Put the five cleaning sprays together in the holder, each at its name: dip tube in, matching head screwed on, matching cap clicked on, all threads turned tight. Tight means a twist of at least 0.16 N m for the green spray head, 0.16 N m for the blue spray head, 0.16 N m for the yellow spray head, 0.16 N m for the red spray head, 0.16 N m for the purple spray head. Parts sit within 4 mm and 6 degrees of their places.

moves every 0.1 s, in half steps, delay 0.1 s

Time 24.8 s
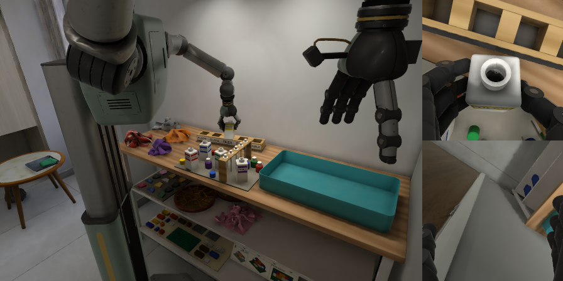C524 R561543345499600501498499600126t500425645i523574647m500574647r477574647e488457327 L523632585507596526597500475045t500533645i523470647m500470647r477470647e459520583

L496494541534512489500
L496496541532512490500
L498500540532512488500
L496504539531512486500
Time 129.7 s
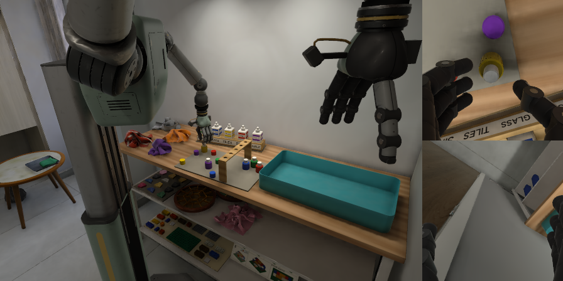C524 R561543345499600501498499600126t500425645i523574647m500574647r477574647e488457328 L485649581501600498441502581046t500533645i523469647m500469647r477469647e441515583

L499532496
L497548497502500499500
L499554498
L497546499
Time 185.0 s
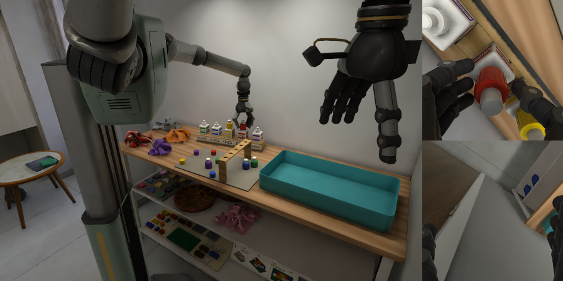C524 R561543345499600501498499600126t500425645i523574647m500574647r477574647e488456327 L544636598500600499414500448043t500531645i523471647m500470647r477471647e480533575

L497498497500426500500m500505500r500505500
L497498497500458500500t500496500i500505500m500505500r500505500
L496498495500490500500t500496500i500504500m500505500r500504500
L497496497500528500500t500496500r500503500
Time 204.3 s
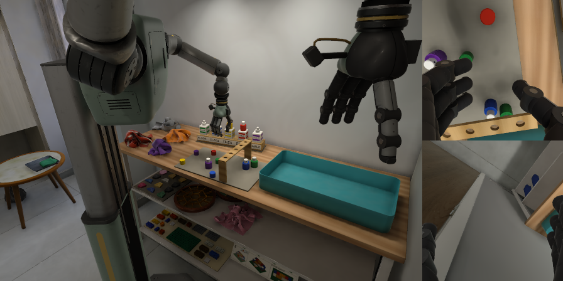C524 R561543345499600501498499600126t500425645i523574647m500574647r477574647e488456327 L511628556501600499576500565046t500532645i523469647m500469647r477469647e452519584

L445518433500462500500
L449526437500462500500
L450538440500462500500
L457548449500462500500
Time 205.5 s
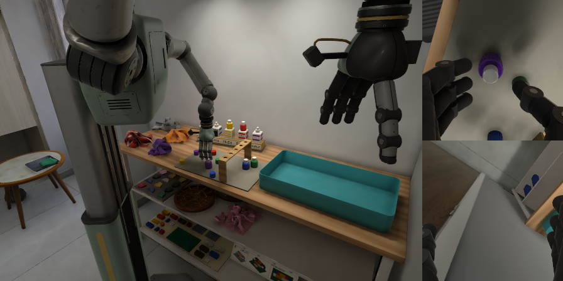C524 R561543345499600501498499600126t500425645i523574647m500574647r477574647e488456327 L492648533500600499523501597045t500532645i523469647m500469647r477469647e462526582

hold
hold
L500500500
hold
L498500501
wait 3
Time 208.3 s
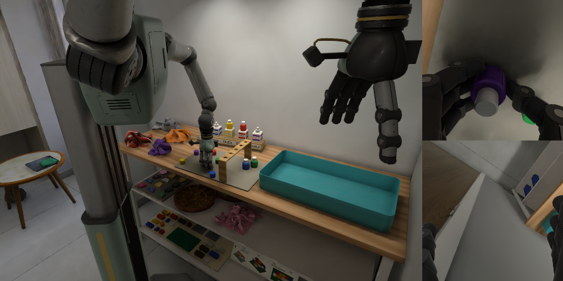C524 R561543345499600501498499600126t500425645i523574647m500574647r477574647e488456327 L492662533501600499524501597030t500520644i523484645m500472647r477482645e469533579

Lt500490497m500517496
hold
L497496499t500492498i500502499m500512497r500500501
L498484501t500494499i500500499m500510498r500498501
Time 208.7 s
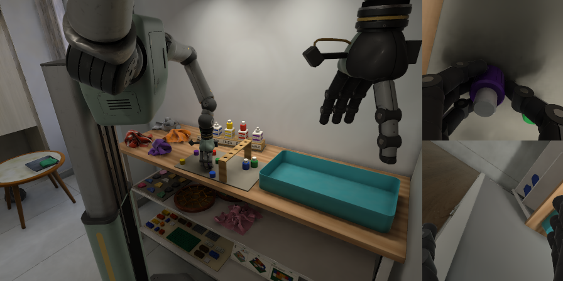C524 R561543345499600501498499600126t500425645i523574647m500574647r477574647e488456327 L492662533501600498524501597030t500520644i523485645m500473647r477485645e469533579

L498466501500496500500t500495499i500499500m500509498r500497501
L501446502500484500500t500497500i500498501r500497501
L504434505500472500500t500498499i500497501m500508498
L512424511500466500500t500499500m500507499r500497501
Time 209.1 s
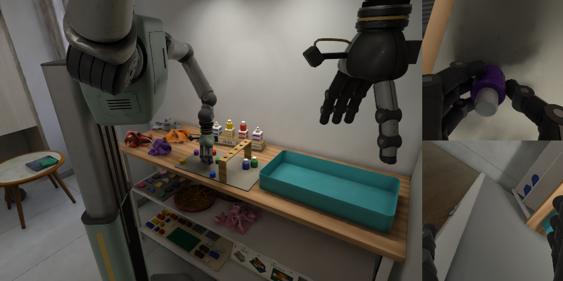C524 R561543345499600501498499600126t500425645i523574647m500574647r477574647e488456327 L493652533501600498513501599031t500522645i523483645m500473647r477482646e463527582

L519422515500464500500
L528426523500462500500t500499500i500498501m500506499
L537432530501462502500t500498499i500499500m500507498
L547444536499462503500m500506499
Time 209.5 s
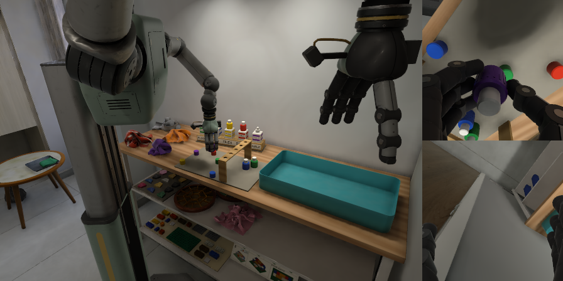C524 R561543344499600501498499600126t500425645i523574647m500574647r477574647e488456327 L499636538501600499485502599032t500523645i523481646m500474647r477480646e455521583

L555452541500462500500
L558462545500462500500t500495499i500501500m500507499
L559470546500464500500t500492498i500502500m500508498r500502499
L561478548500464500500t500491498i500503500m500509498
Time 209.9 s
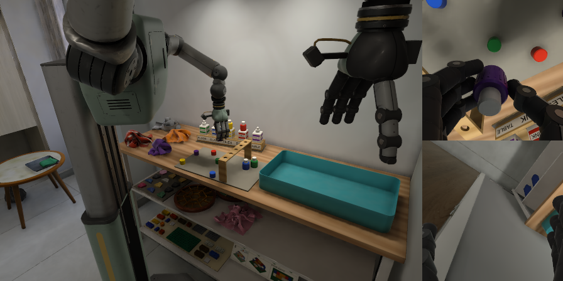C524 R561543345499600501498499600126t500425645i523574647m500574647r477574647e488456328 L510628547501600498461502592031t500524645i523481646m500475647r477480646e455520583

L564484549500464500500
L566488550501462502500t500494498i500501500m500508498
L566492548503462501500t500496499i500499500m500507498r500499500
L566496550502462499500t500498499i500498500
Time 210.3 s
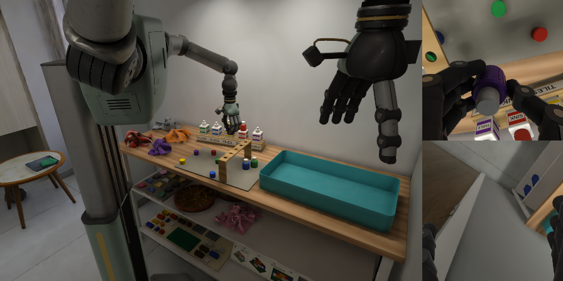C524 R561543345499600501498499600126t500425645i523574647m500574647r477574647e488456327 L526625559500600498434501575031t500522645i523483646m500474648r477481646e463521582

L566498548500464500500m500506498e549502489
L564498549500464500500t500499500i500498501r500498501e550498486
L566496550502464499500t500497499i500499500m500507498r500499500
L564498551502462499500t500493498i500501500m500509498r500501500
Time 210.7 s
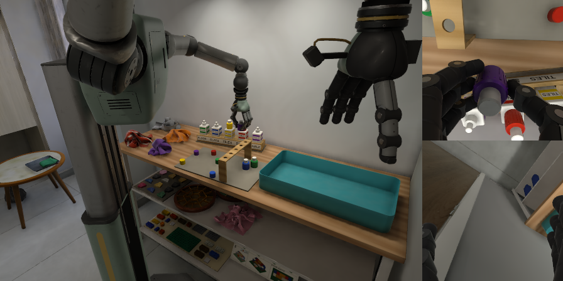C524 R561543345499600501498499600126t500425645i523574647m500574647r477574647e488456327 L541625571500600498416501554032t500524645i523481646m500475647r477480646e474521580

L564498549502462499500i500502499
L564498549502464499500t500492498r500502500
L564498549502464499500
L558498545502466499500t500494498m500508498
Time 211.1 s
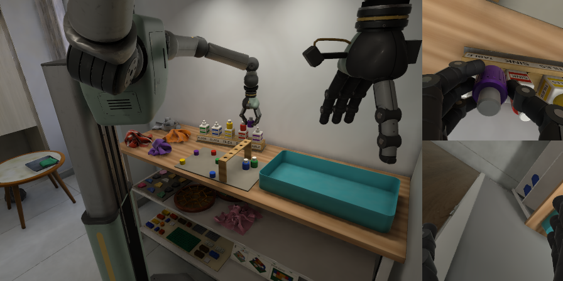C524 R561543345499600501498499600126t500425645i523574647m500574647r477574647e488456327 L555625582500600498404501529031t500522645i523483645m500474647r477481646e487524574

L549498537502472499500t500495499m500508498
L533500525502480499500t500497499i500499500m500507498r500499500
L517504515501488497500
Lt500498500i500498501m500506499
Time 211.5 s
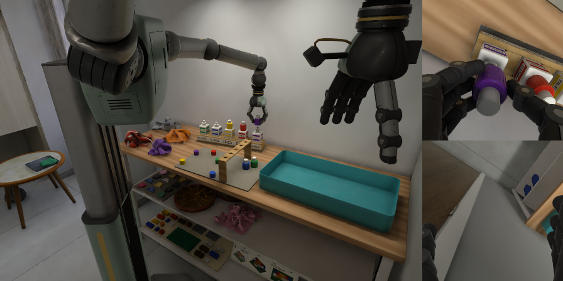C524 R562543345499600501498499600126t500425645i523574647m500574647r477574647e488456327 L564626588501600498401501513031t500523645i523482645m500474647r477481646e497526568

L498500501i500499501
L497498499500500500500t500495499m500508498
Li500501500
Lt500496499m500506499
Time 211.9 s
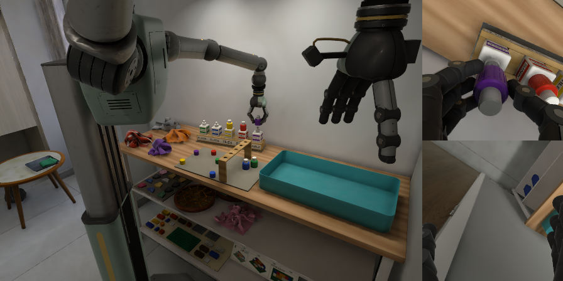C524 R561543345499600501498499600126t500425645i523574647m500574647r477574647e488456327 L564626588501600498401501513031t500523646i523481646m500475647r477481646e498526567

Lt500497499i500499500m500505499r500499500
L497504499i500499500
L496510501t500498499m500505499
L496514501r500499500
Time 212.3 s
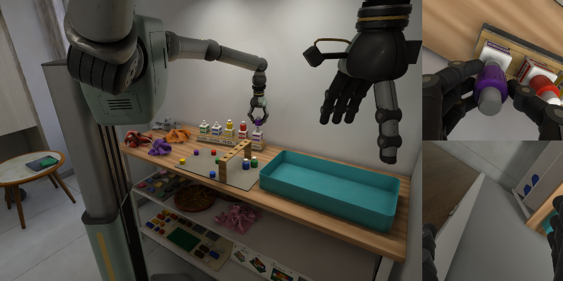C524 R561543345499600501498499600126t500425645i523574647m500574647r477574647e488456327 L564628588501600498401501513032t500524645i523481646m500474647r477480646e498527567

L496516501t500497499
L497518499t500495498i500501499m500507498r500501500
L497522499t500493498i500502499m500508498r500502500
L497520497t500492498
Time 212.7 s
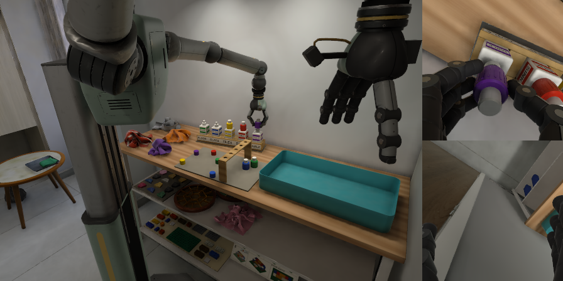C524 R561543345499600501498499600126t500425645i523574647m500574647r477574647e488456327 L564632589501600498401501513031t500523645i523482646m500475647r477480646e500530565

L497516497t500491498i500502500m500509498r500502500
L497514497t500492498
L497510499499506498500t500494498m500508498
L497504499499530498500t500496499i500499500m500507498r500499500
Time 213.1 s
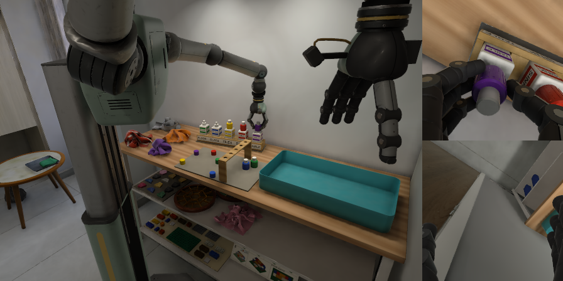C524 R561543345499600501498499600126t500425645i523574647m500574647r477574647e488456327 L564636589501600498401501514030t500522645i523483646m500474647r477482646e500532564

L496502499500558500500t500497499
L498502501500584500500t500498500i500498501m500506499r500498501
L500500500500602500500r500498500e520486490
L499500498500610500500t500497499m500507498r500499500
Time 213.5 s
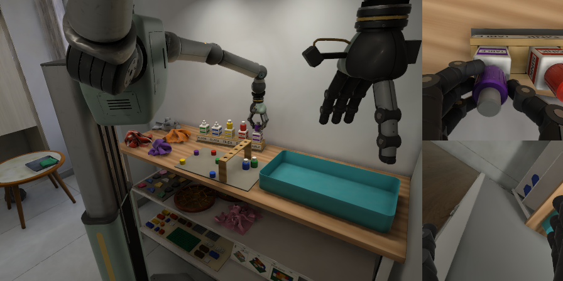C524 R561543345499600501498499600126t500425645i523574647m500574647r477574647e488456327 L564636589501600498418502557031t500523645i523482646m500474647r477481646e501531564

L499500498499612498500m500506499
L499500498499612498500
L499500498500614500500t500495499m500506499
L499500498500614500500t500493498i500502499m500508498r500501499e517502486
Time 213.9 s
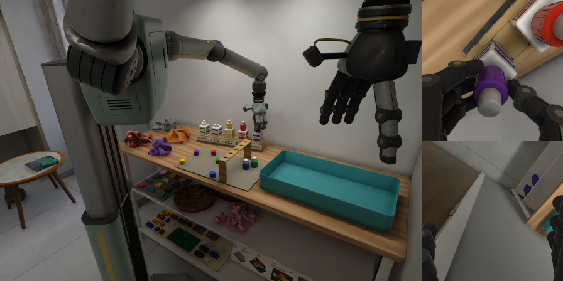C524 R561543345499600501498499600126t500425645i523574647m500574647r477574647e488456327 L564636589500600497497503600031t500524645i523481646m500475647r477480646e504527563

L499500498500612500500
L499500498500612500500r500501500e511508488
L499498496500614500500m500509498r500501500
L497500497499612498500t500492498i500501500e503506497
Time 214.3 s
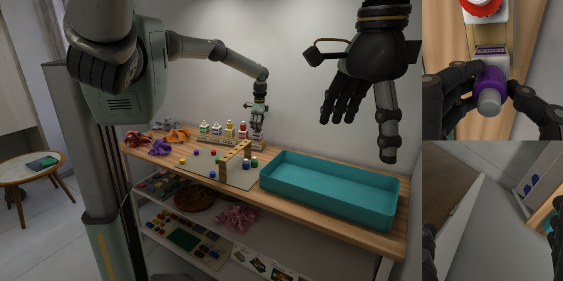C524 R561543344499600501498499600126t500425645i523574647m500574647r477574647e488456327 L565636589499600498564502576031t500523645i523483646m500474647r477481645e505527562

L497500497499608498500
L496500499500594500500t500493498e504506492
L499498496500574500500t500495499m500506499
L499498498500542500500t500499500m500503500
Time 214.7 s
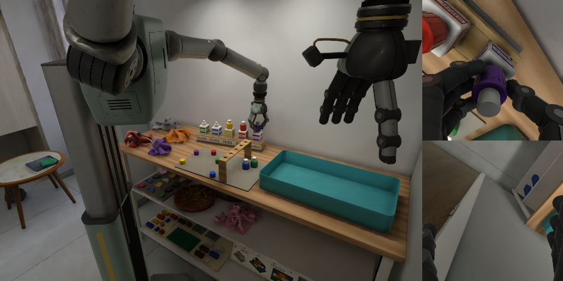C524 R561543345499600501498499600126t500425645i523574647m500574647r477574647e488456327 L564636588498600498600502508031t500522645i523484646m500474647r477481646e505527562

Lt500501500i500499500m500501500r500499500
L497498499t500501500m500500499
Lt500501500i500498500m500500499r500498500
Lt500502500i500498500m500499500r500498500
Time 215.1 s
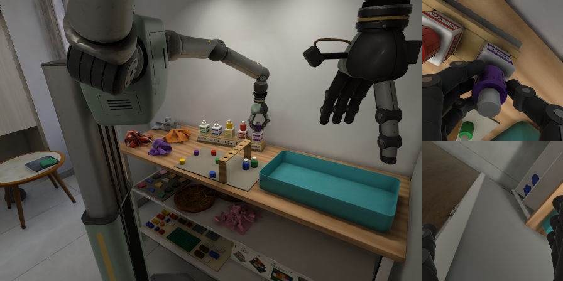C524 R561543345499600501498499600126t500425645i523574647m500574647r477574647e488456327 L565636588498600499600502501034t500523645i523483646m500472647r477481646e505526562

Lt500504500i500496500m500497500r500496500
Lt500507499i500491500m500494500r500493500
Lt500506500i500490501r500493501
L497498499500502500500m500497500r500494501
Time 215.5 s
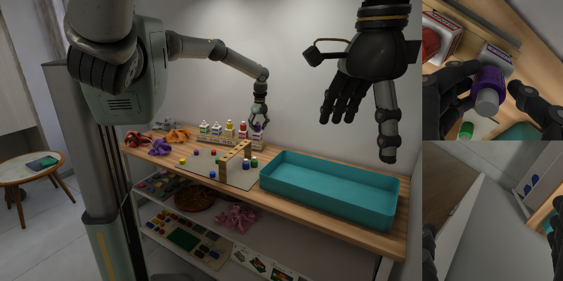C524 R561543345499600501498499600126t500425645i523574647m500574647r477574647e488456327 L565636588498600499600502501043t500529645i523476646m500468647r477475646e505526562

Lm500501500
Li500498500
Lm500503500
Li500499500m500503500r500499500
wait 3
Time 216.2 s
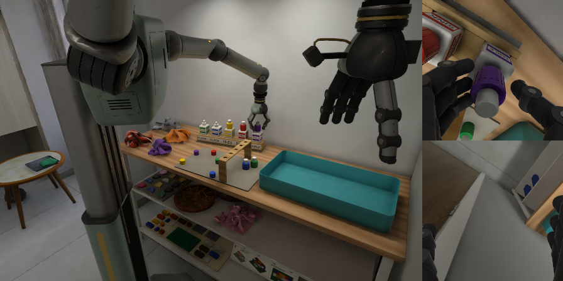C524 R561543345499600501498499600126t500425645i523574647m500574647r477574647e488456327 L565636588498600498600502501042t500530645i523471646m500470647r477471647e505526561

hold
L495496497
hold
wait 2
L495496497501472497500
